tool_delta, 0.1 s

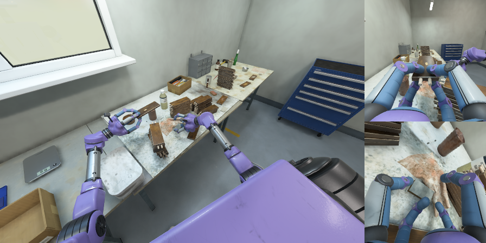R -17 688 678, -64 64 41, 54 0 84, 90, tips 0 -55 179, 65 0 179, 0 55 179, 1 0 149. L -283 500 590, 69 -10 72, 47 -69 -55, 16, tips 0 18 175, 17 1 174, -1 -18 174, -18 0 174. Head -26 44. Camera 734, 0 69 73, 100 0 0

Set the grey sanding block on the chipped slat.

R489500512500500500499t500500500i500500500m500500500r508500490 L500501500501498501485t499490495i488490493m508515491r515511490
